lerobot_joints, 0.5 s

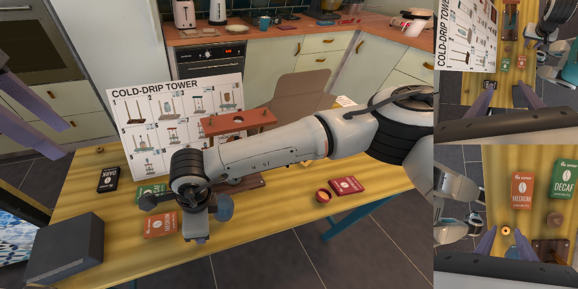R joints 91 -3 -107 101 -93 73 1, 307 77 27, 0 0 -100, 97 24 0, 50. L joints 124 82 -90 119 -65 105 -12, 342 336 295, 12 -17 -98, -82 -58 0, 71. Torso joints 329. Base. Head 8 46. Camera 150 11 519, 69 10 -72, 14 -99 0
{"right_j1.pos": 90.9, "right_j2.pos": -3.0, "right_j3.pos": -106.8, "right_j4.pos": 101.1, "right_j5.pos": -92.5, "right_j6.pos": 73.5, "right_j7.pos": 0.7, "right_grip.pos": 39, "left_j1.pos": 123.8, "left_j2.pos": 82.0, "left_j3.pos": -90.1, "left_j4.pos": 119.1, "left_j5.pos": -65.2, "left_j6.pos": 104.6, "left_j7.pos": -11.6, "left_grip.pos": 55, "t1.pos": 329.1, "forward.pos": 0.0, "left.pos": 0.0, "turn_left.pos": 0.0, "pan.pos": 8.0, "tilt.pos": 46.0}

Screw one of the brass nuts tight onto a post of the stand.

{"right_j1.pos": 89.7, "right_j2.pos": -3.3, "right_j3.pos": -108.1, "right_j4.pos": 100.5, "right_j5.pos": -93.9, "right_j6.pos": 72.5, "right_j7.pos": 0.8, "right_grip.pos": 16, "left_j1.pos": 123.8, "left_j2.pos": 82.0, "left_j3.pos": -90.1, "left_j4.pos": 119.1, "left_j5.pos": -65.2, "left_j6.pos": 104.6, "left_j7.pos": -11.6, "left_grip.pos": 55, "t1.pos": 329.1, "forward.pos": 0.0, "left.pos": 0.0, "turn_left.pos": 0.0, "pan.pos": 7.9, "tilt.pos": 46.0}
